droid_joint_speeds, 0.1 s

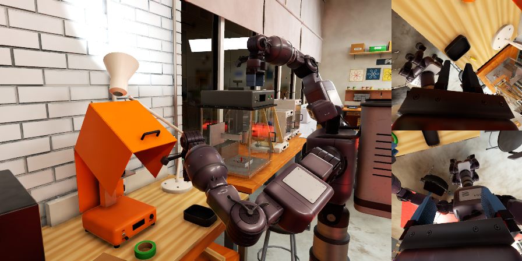R joints 154 37 -99 75 -26 100 -113, 383 74 642, 0 0 -100, 0 -100 0, 94. L joints 26 70 3 112 -93 96 -104, 519 408 279, 32 -28 -91, 62 -66 42, 28. Torso joints 308. Camera -58 1181 632, 56 -81 -17, -82 -57 0

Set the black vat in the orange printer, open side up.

[-0.01, -0.01, 0.00, -0.02, 0.00, 0.00, -0.01, 0.00, 0.19, -0.19, -0.54, -0.08, -0.21, 0.01, -0.58, 0.70, 0.000]
